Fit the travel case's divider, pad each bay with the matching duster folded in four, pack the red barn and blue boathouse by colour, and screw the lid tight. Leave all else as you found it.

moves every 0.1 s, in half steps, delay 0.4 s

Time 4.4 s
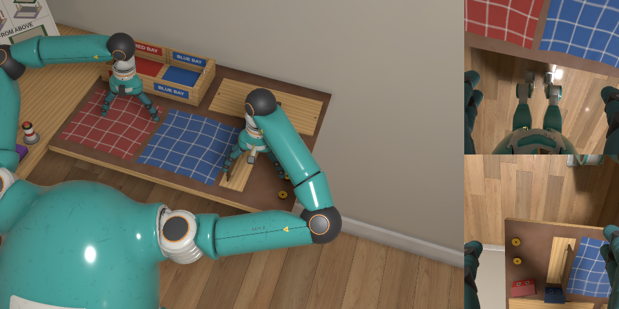C549 R523774482500600500402500518126t500425646i512574647m488574647e557751426 L438778535500600500598500482126t500575645i512426647m488426647e364731531

hold
R500494500e499492498 L500492500e503510508
R499478498e499478496 L500476500e507518517
R499462498502500499500e498462494 L500462500502500499500e512514518
R500456500e497456495 L498458501e512506514
R500464500e499462498 L498464501e514504510
R501478502498500501500e500474500 L498480501498500501500e514512510
L501496502e511520509
R501502502
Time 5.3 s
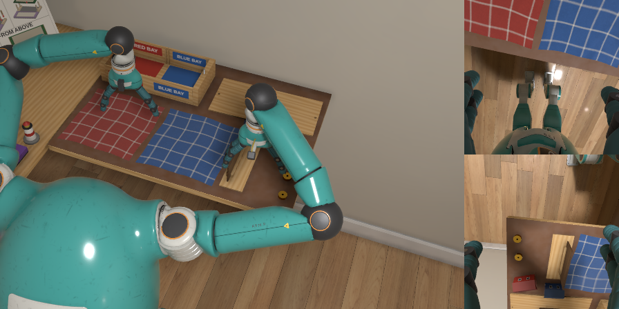C549 R523767482501600501402501518126t500425646i512574647m488574647e556744426 L438770534500600501598500482126t500575645i512426647m488426647e365734535

hold
hold
hold
R500498500t500507500i500493500m500493500
R500496500t500512500i500488500m500488500
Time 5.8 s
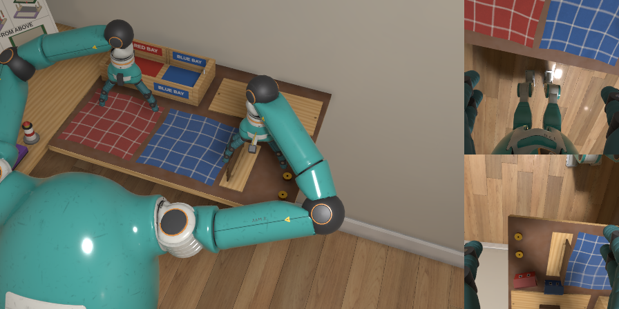C549 R523764482500600500402500518126t500425646i512574647m488574647e556740426 L438768535500600500598500482126t500575645i512426647m488426647e367737536

Rt500511500i500489500m500489500
Rt500509499i500490499m500490499
Rt500507500i500489500m500489500
Rt500506500i500489500m500489500
Rt500506500i500488500m500488500
Rt500506500i500489500m500489500
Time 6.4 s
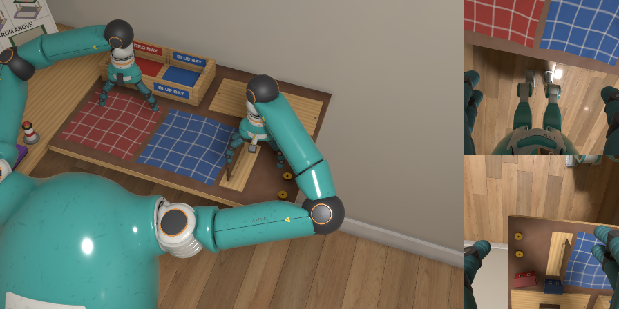C549 R523764482500600500402500518107t500437646i512561647m488561647e556740426 L438768535500600500598500482126t500575645i512426647m488426647e367736536

Rt500507500i500489500m500489500
Rt500508500i500488500m500488500
Rt500509500i500488500m500488500
R496502501499498503500t500509500i500488500m500488500
R491504501499496506500t500509500i500489500m500489500
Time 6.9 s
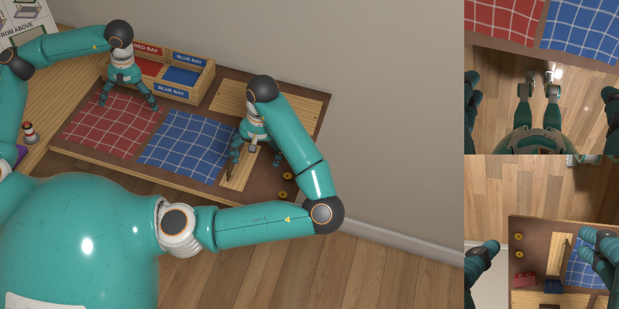C549 R523764482500600500402500518080t500447646i512544647m488544647e556740426 L438768535500600500598500482126t500575645i512426647m488426647e367736536

R488506503500494507500t500511500i500494500m500494500
R483508507502492511500t500512500i500495500m500495500
R478508507502490513500t500512500
R474510508501488516500t500503499i500496499m500496499
R469512508500486519500t500509497i500491498m500491498
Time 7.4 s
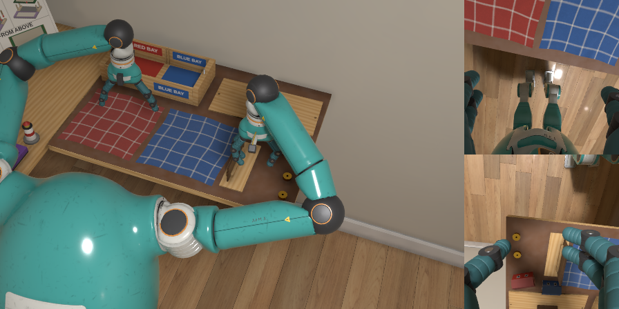C549 R522764482498600499401498516050t500460646i512527647m488527647e556740426 L438768535500600500598500482126t500575645i512426647m488426647e367736536

R465512509503484522500t500503499i500499499m500499499
R459510510505484526500t500508499i500497499m500497499e503510501
R454508511504484528500t500500501i500505501m500505501e504512502
R453506512505484530500i500504501m500504501e503510501
R449504514506484534500e503510501
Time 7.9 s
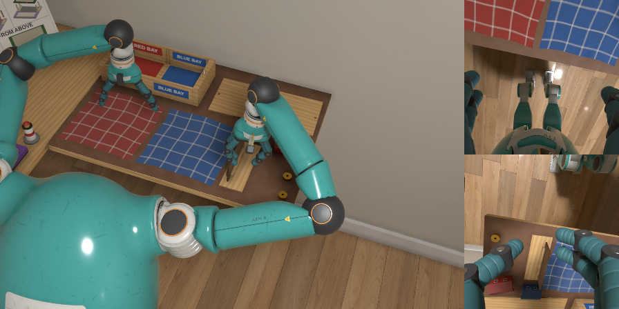C549 R514767485483599499401484505028t500474644i512520646m488520646e556741425 L438768535500600500598500482126t500575645i512426647m488426647e367736536

R446502516508484538500e503510501
R444496517511486538500e503510498
R446492519512488540500e503512498
R446488524514492543500e503514501
R447482528514494546500e504514499
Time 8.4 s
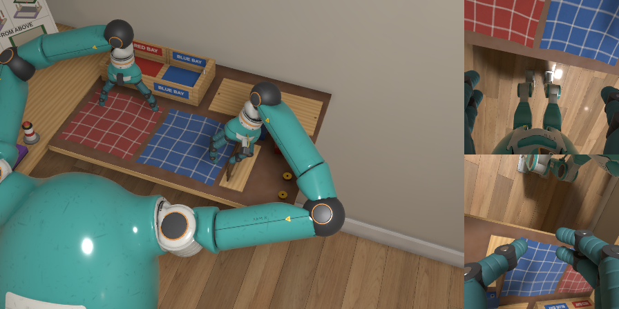C549 R501769488456590499411456489031t500476645i512524646m488524646e557744426 L438768535500600500598500482126t500575645i512426647m488426647e367736536

R452476532516498547500e503512501
R458474538516502547500e503512501
R464472543516508547500e504518502
R471470550518514546500e504518502
R481470558517520544500e504516502
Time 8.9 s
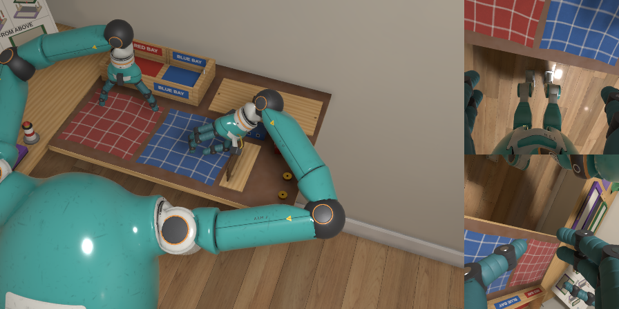C549 R485765494425566503435428475031t500475645i512524646m488524646e558747427 L438768535500600500598500482126t500575645i512426647m488426647e368736536

R494474567515524541500e505518504
R505480573514530539500e505520504
R518488579511536536500e505522504
R530500581508542531500e503520505
R539516585502546525500e503518505
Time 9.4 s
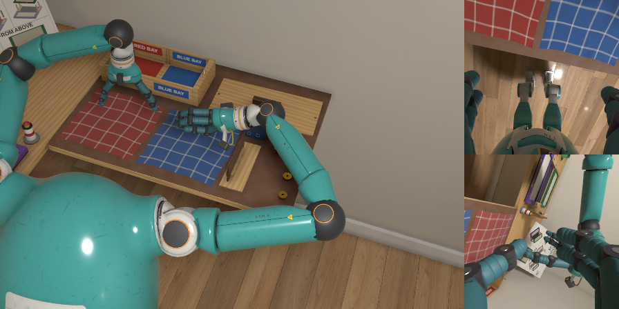C549 R477756508406528520466411468031t500475645i512524646m488524646e559751428 L438768535500600500598500482126t500575645i512426647m488426647e368737536

R546530585496548519500e502518511
R548540581489546517500
R541542573481544518500
R530542564472540519500
R521540551466536518500
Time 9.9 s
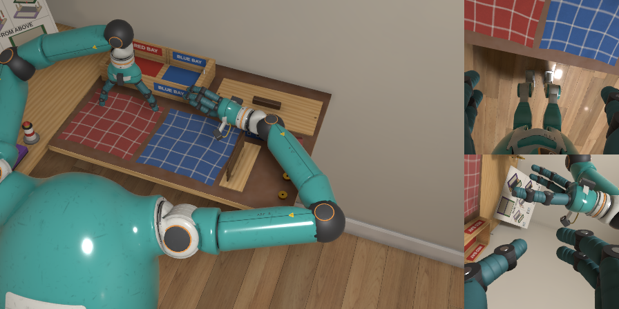C549 R484755531416500554481406471031t500475645i512524646m488524646e560755430 L438768535500600500598500482126t500575645i512426647m488426647e368737536

R518540541462534515500
R518542531460532512500
R522538526462530508500e496478519
R525528520464530504500e497482517
R524516511465528501500e495480515
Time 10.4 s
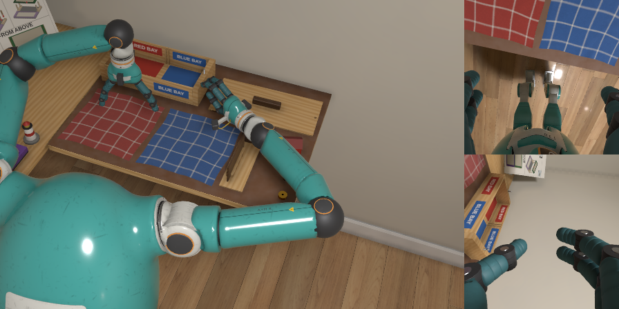C549 R493766549441506581491400500031t500475645i512524646m488524646e560756436 L438768535500600500598500482126t500575645i512426647m488426647e368737536

R526508502467526500500
R524506493467524498500
R526506485468522495500e493476504
R525508476467520493500e494474502
R525510472468514488500e497482499
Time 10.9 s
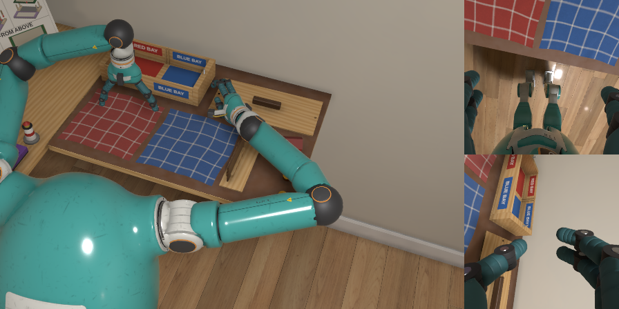C549 R500775555463532587501406535031t500475645i512524646m488524646e559750440 L438768535500600500598500482126t500575645i512426647m488426647e368736536

R525514472471506481500e499492503
R526522473472496475500e501502509
R522524476474488472500e502506513
R520524475476482470500e501508516
R515522476476476470500e500506519
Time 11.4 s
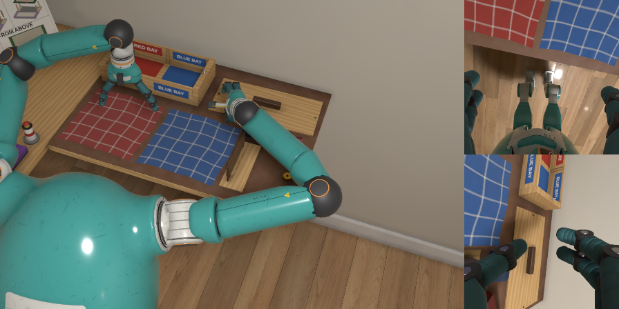C549 R507778549481559578502420561031t500475645i512524646m488524646e557745440 L438768535500600500598500482126t500575645i512426647m488426647e368737536

R511520473474474472500e500502519
R507516471473472474500e500502519
R506512470473470477500e499500520
R503510469475468480500e498498518
R501506468476468482500e496496519
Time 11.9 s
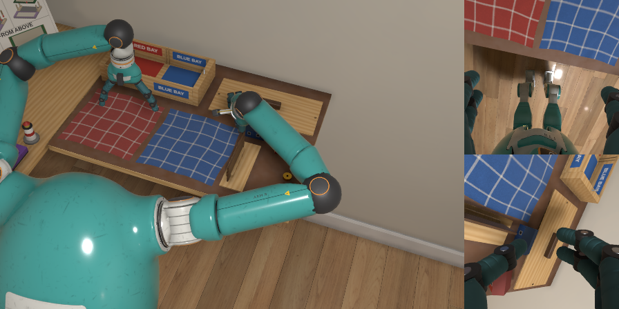C549 R512785542489579560472440575031t500475645i512524646m488524646e558745444 L438768535500600500598500482126t500575645i512426647m488426647e367736536

R501504468476468482500e498498518
R501500468477468484500e497494517
R501498468478470488500e495492515
R499496469481472489500e495494515
R500494471481472489500e495492515
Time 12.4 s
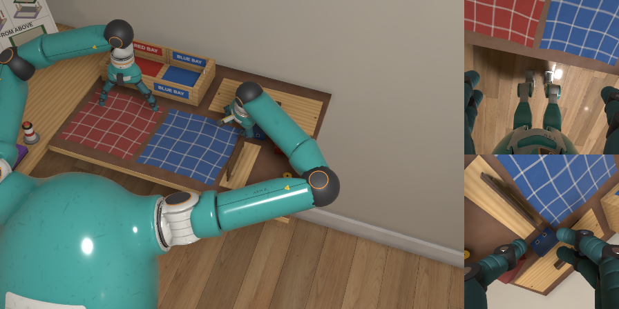C549 R513788533493592538440465572031t500475645i512524646m488524646e557745449 L438768535500600500598500482126t500575645i512426647m488426647e368737536

R500492474482472490500e496490512
R501492476484474494500
R502494477484478494500
R501492480485480495500
R501492483488482496500e496490508
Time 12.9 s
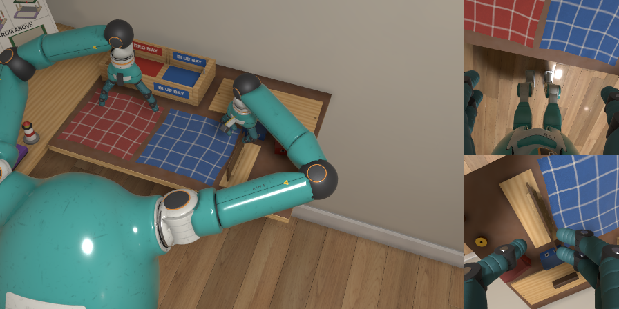C549 R514787525496598518419486557031t500475645i512524646m488524646e556743452 L438768535500600500598500482126t500575645i512426647m488426647e368736536

R501492483491484497500e495488503
R500492486491486497500e498492504
R502494489492490498500
R500496493494492499500
R499498496497494499500
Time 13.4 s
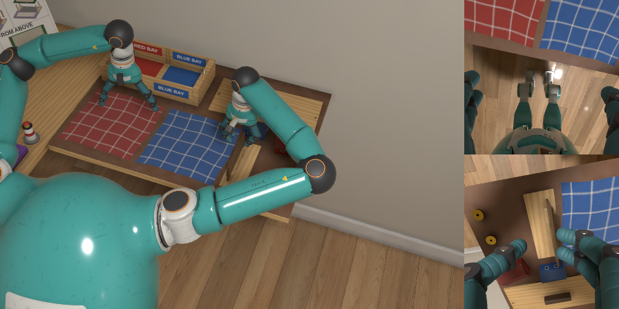C549 R514785519498600505409496541031t500475645i512524646m488524646e555741454 L438768535500600500598500482126t500575645i512426647m488426647e368737536

R501498497
hold
hold
R493540522499500498500 Lt500498500i500502500m500502500
R488578544 Lt500490500i500510500m500510500
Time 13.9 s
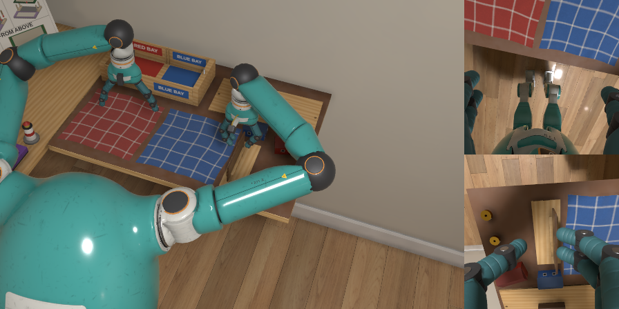C549 R514784516500600500406500533031t500475645i512524646m488524646e555740455 L438768535500600500598500482126t500575645i512426647m488426647e367736536

R488596554 Lt500488500i500512500m500512500
R488588551e492524546 Lt500489500i500511500m500511500
R491554530e493510529 Lt500492500i500511500m500511500
R497518509 Lt500494500i500511500m500511500
Lt500495500i500511500m500511500
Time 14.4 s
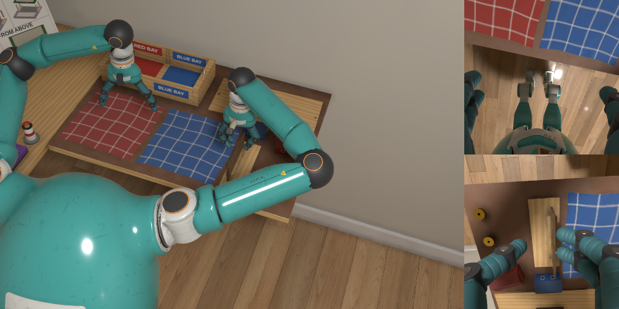C549 R513794522500600499406500533031t500475645i512524646m488524646e554744462 L438768535500600500598500482118t500569646i512433647m488433647e367736536

Lt500494500i500511500m500511500
Lt500493500i500511500m500511500
Lt500492500i500511500m500511500
Lt500491500i500512500m500512500
Lt500491500i500512500m500512500
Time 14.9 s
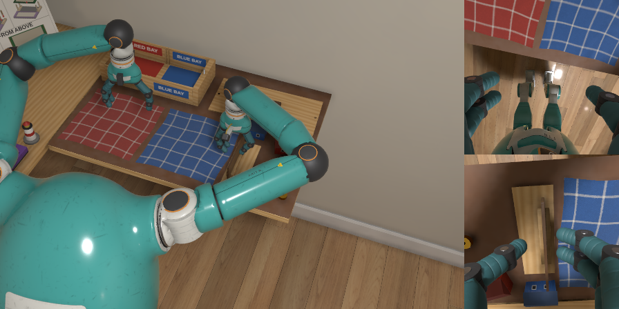C549 R511804527500600500406500533031t500475645i512524646m488524646e553746465 L438768534500600500598500482089t500556646i512450647m488450647e368736536

Lt500491500i500505500m500505500
Lt500491500i500505500m500505500
Lt500489500
Lt500495499i500507499m500507499
R500502500 Lt500498499i500501499m500501499
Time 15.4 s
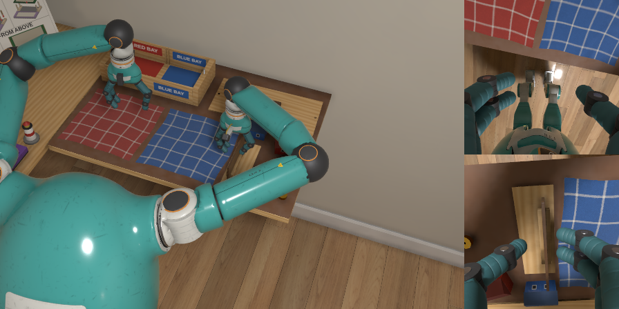C549 R511804527500600500406500533031t500475645i512524646m488524646e553746465 L438768535500600500598500482060t500544646i512467647m488467647e368736536

R497520502 Lt500497500i500499500m500499500
R492546503500498500500 Lt500497500
R493558500
R497558499
R498546501
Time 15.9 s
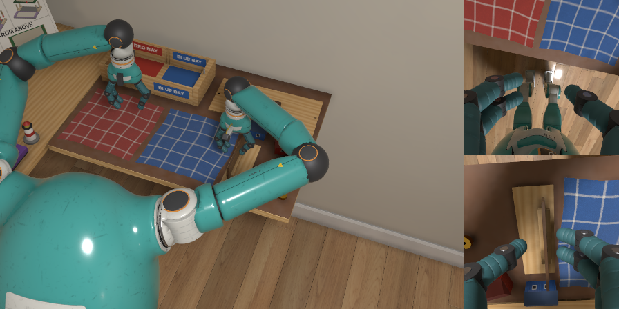C549 R511804527500600500406500533031t500475645i512524646m488524646e553746466 L438768535500600500598500482045t500534645i512472646m488472646e368736536

R498532501
R500518500
hold
hold
hold
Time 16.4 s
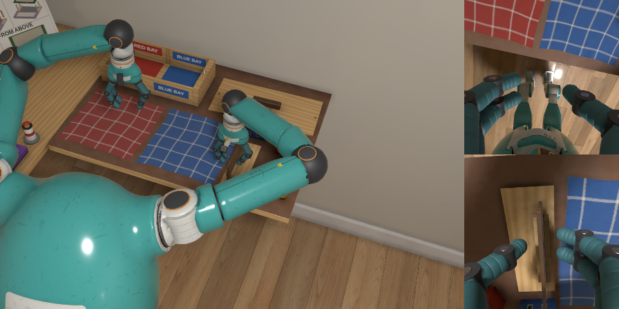C549 R510818528500600500405500532031t500475645i512524646m488524646e554750468 L438768535500600500598500482044t500532645i512470647m488470647e368737536

Rt500504500i500495500m500495500
hold
Rt500504500i500495500m500495500
Rt500504500i500495500m500495500
Rt500504500i500495500m500495500
Rt500504500i500495500m500495500
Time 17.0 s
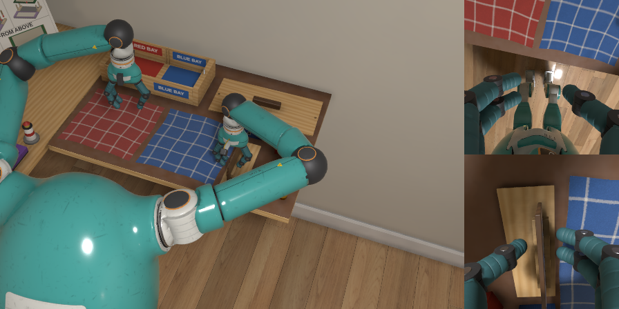C549 R510819528500600500405500532027t500477645i512522647m488522647e554751467 L438768535500600500598500482044t500532645i512470647m488470647e368736536

Rt500504500i500495500m500495500
Rt500504500i500495500m500495500
Rt500504500i500495500m500495500
Rt500504500i500495500m500495500
Rt500504500i500495500m500495500
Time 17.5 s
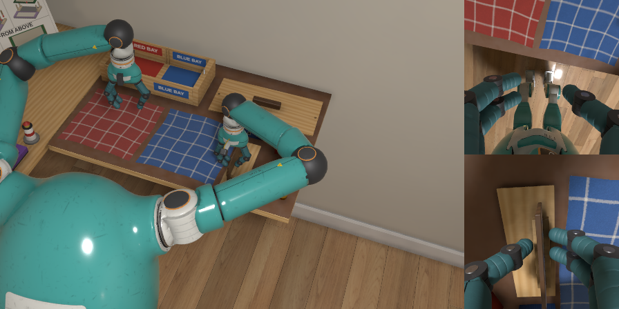C549 R510819528500600500405500532014t500483645i512515647m488515647e554751467 L438768535500600500598500482044t500532645i512470647m488470647e368736536

Rt500504500i500495500m500495500
Rt500503499i500497499m500497499
Rt500513493i500490494m500490494
Rt500523486i500482490m500482490
Rt500526484i500480489m500479489
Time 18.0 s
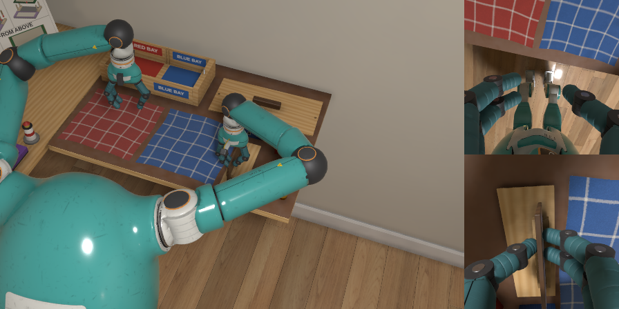C549 R510819528500600500405500532003t500488645i512508647m488508647e554751467 L438768535500600500598500482044t500532645i512470647m488470647e368736536

Ri500479489m500479489
hold
R498486501 L489506502e490496499
R497450502 L466520506e453492498
R484426515 L443532511e428484492
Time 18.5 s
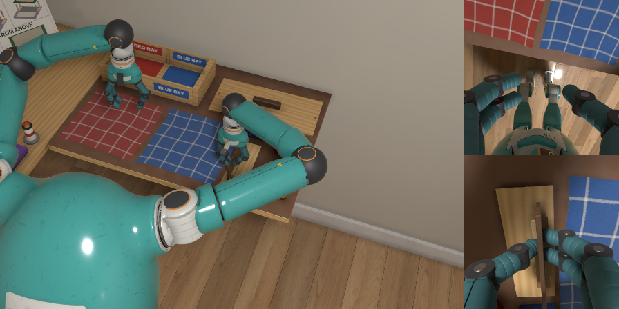C549 R510819528500600500405500532000t500491644i512507646m488507646e554751467 L438768535500600500598500482044t500532645i512470647m488470647e368737536

R456434539499504498500 L433538511e422480487
R433456558499506498500 L434538512e424488486
R425468571500506500500 L437538513e430504489
R421474573500506500500 L436538511
R419476573500508500500e432492586 L436538511
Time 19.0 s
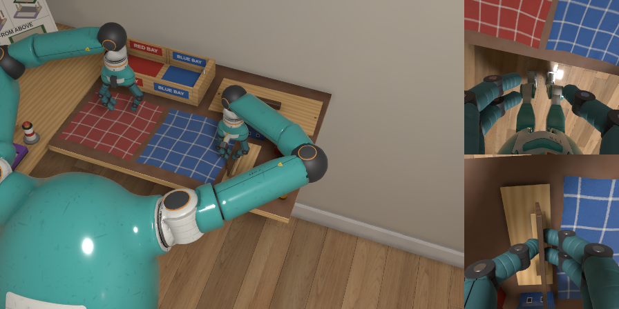C549 R507809530500600500406500533000t500491644i512507646m488507646e551748472 L430773536500600501598500482044t500532645i512470647m488470647e355734535

R419476573502508499500 L434536512
R420476572502506499500 L434538512
R419476573501506502500 L437538513
R420476574501506502500 L437538513
R433480561502506499500 L446530509
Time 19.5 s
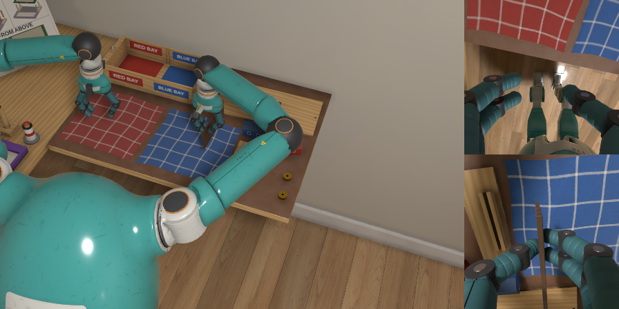C549 R487800549500600499408501539000t500491644i512507646m488507646e534747495 L412783539500600500598500482044t500532645i512470647m488470647e336738531

R463488531 L470516505501500502500
hold
hold
hold
B502501501
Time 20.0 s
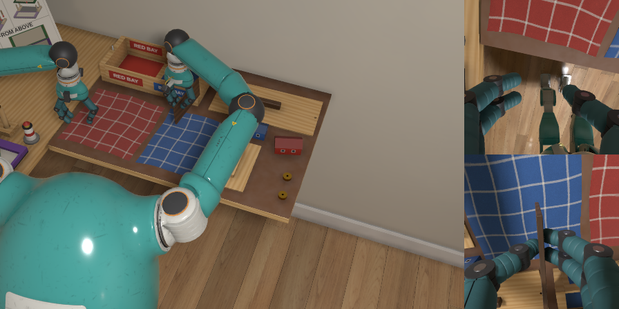C549 R466794566501600499410501544000t500491644i512507646m488507646e514746510 L396792543501600500598499482044t500532645i512470647m488470647e323743526

B510503503
B523506507
B536510512
B547514515
B555517518
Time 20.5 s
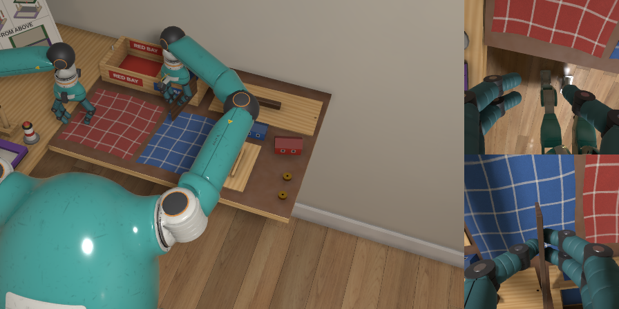C549 R466794567501600500410501544000t500491644i512507646m488507646e514746511 L396792543500600501598500482044t500532645i512470647m488470647e322743528

B559518519
B559518519
B556517518
B550515517
B541513514
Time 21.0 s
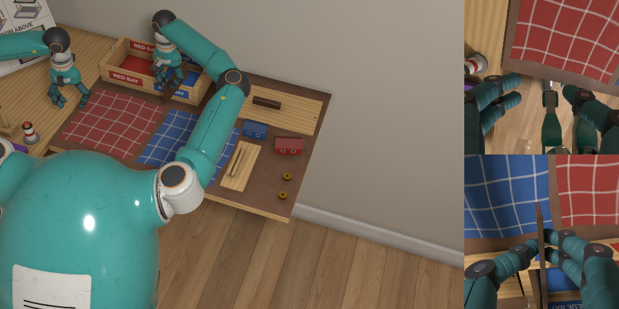C549 R456794593501600500408501539000t500491644i512507646m488507646e505746543 L387792565500600501599500487044t500532645i512470647m488470647e314743548

B530509510
B517505505
hold
hold
hold
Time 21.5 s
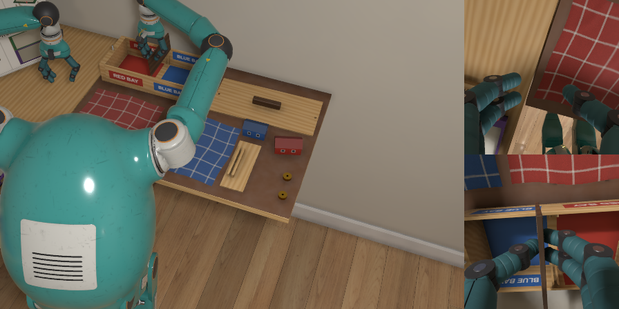C549 R442795624501600499406501533000t500491644i512507646m488507646e495746574 L375793592500600500600500493044t500532645i512470647m488470647e304743568

hold
L499502503
hold
hold
R501508502505500504500
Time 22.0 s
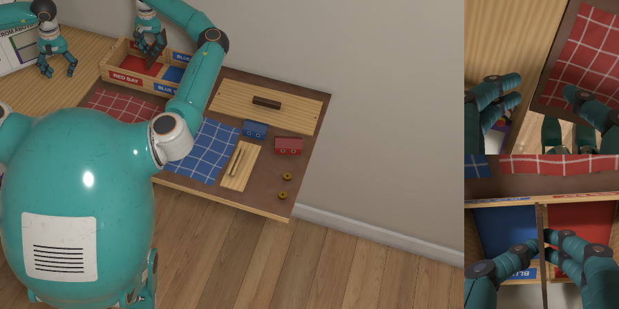C549 R441794625501600500406501533000t500491644i512507646m488507646e495746575 L374792593500600500600500494044t500532645i512470647m488470647e303743569

R503518505510500508500
R504522507511500509500
R503520505510500508500
R501518502508500504500
R500514500
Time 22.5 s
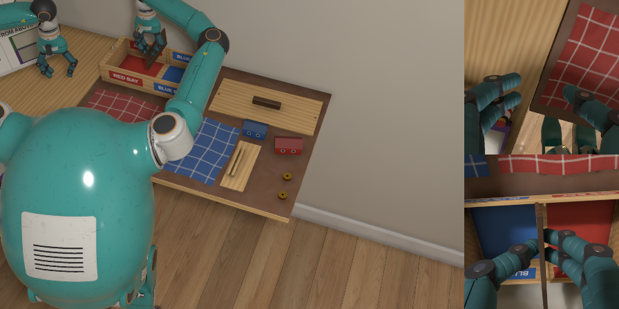C549 R441796626499600502406498533000t500491644i512507646m488507646e497747574 L374792594500600500600500494044t500532645i512470647m488470647e303743569

R500512500
R500512500
R501508497
hold
R499502498498500501500
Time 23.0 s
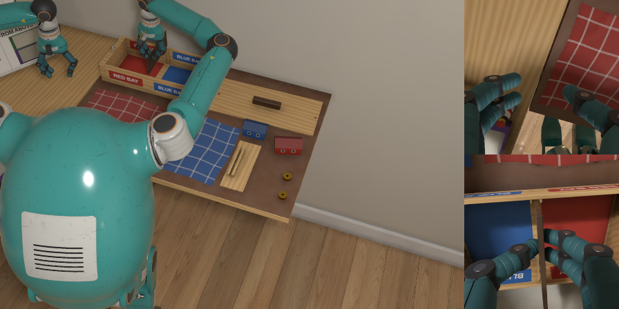C549 R441800627494599509406492533000t500491644i512507646m488507646e501750573 L374792594500600500600500494044t500532645i512470647m488470647e303743569

R500506500496500501500
R501508502496500501500
R501510504496500501500
R501510504497500502500
R501510502497500502500
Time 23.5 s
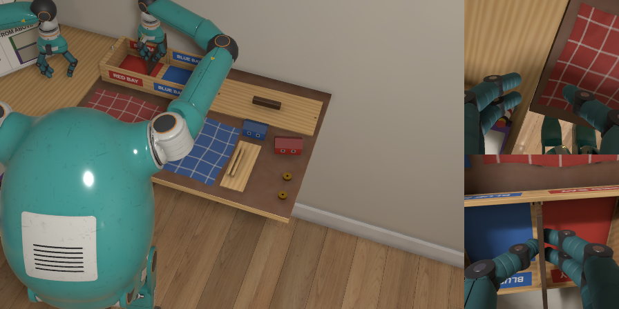C549 R441802627494600508406492533000t500491644i512507646m488507646e501751574 L374792594500600500600500494044t500532645i512470647m488470647e303743569

R500506500
R500504500
hold
hold
R500520500
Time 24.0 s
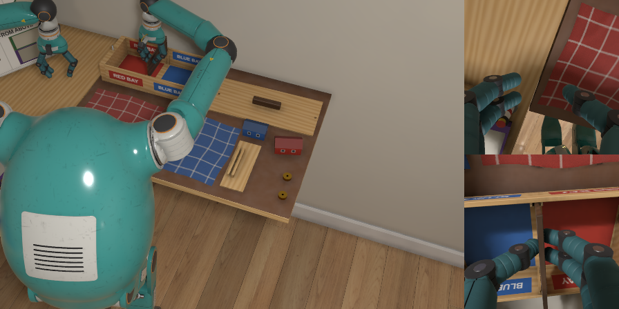C549 R441805627493600504406492533000t500491644i512507646m488507646e501752574 L374792594500600500600500494044t500532645i512470647m488470647e303743569

R500542500
R500554500
R498550501t500524486m500478488
R498538501e500510500
R500524500e502502499
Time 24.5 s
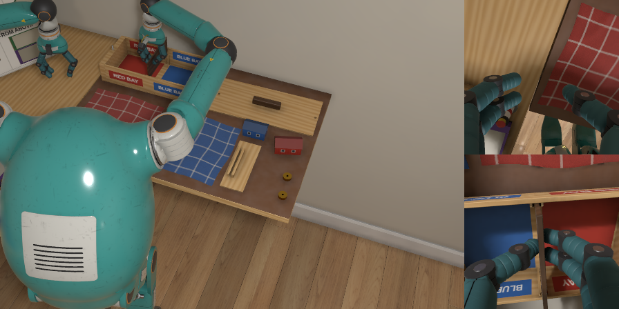C549 R442808627493600504406492533000t500491644i512507646m488507646e501755574 L374792594500600500600500494044t500532645i512470647m488470647e303743569

R500516500e502502499
R500516500e499512503
Re502504499
R500506500
hold
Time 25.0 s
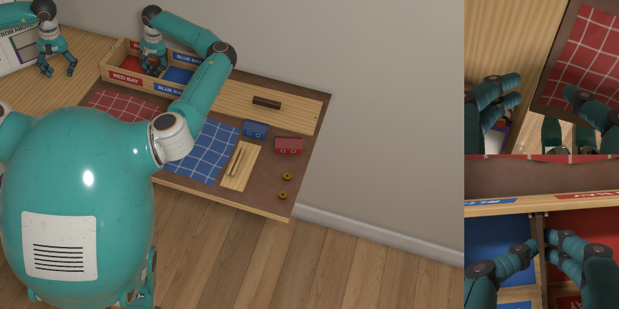C549 R441818627492600504406492533000t500491644i512507646m488507646e501758575 L374792594500600500600500494044t500532645i512470647m488470647e303743569

hold
Rt500518490i500484492m500483491
Rt500506498i500494498m500494498
R500504500t500499500i500501500m500501500
Rt500498500i500502500m500502500
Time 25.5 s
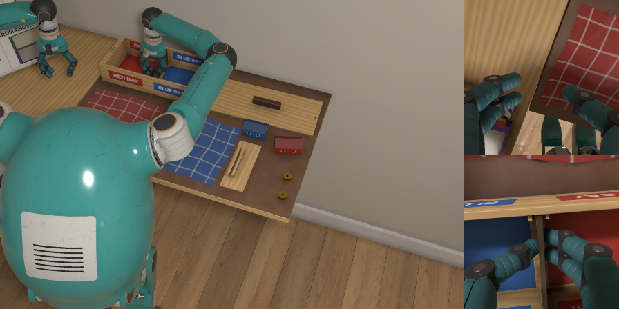C549 R441819628492600504406491533000t500491644i512507646m488507646e501759575 L374792594500600500600500494044t500532645i512470647m488470647e303743569

Rt500497500i500503500m500503500
Rt500497500i500504500m500504500
Rt500489500i500512500m500512500
Rt500492500
Rt500494501
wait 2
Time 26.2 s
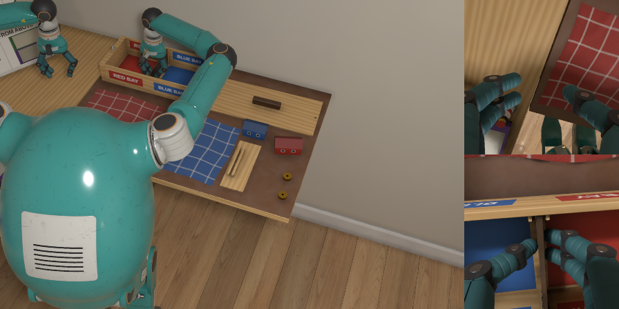C549 R441820628493600504406492533008t500486644i512511646m488511646e501759575 L374792594500600500600500494044t500532645i512470647m488470647e303743569

hold
R500462500t500491500i500509500m500509500
R499424498
R493408486
R484420468499500498500
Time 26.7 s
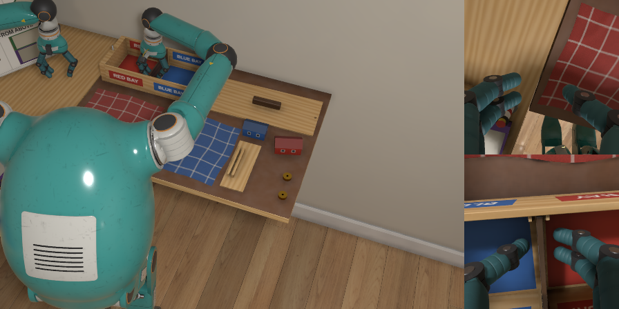C549 R441820628493600504406492533026t500478645i512521646m488521646e501759575 L374792594500600500600500494044t500532645i512470647m488470647e303743569

R466452441498502497500e499468496
R450484418e501476497
R443500403498502497500
R443500403 L508500502500502500500
R444506400496500498500 L545512506500508500500
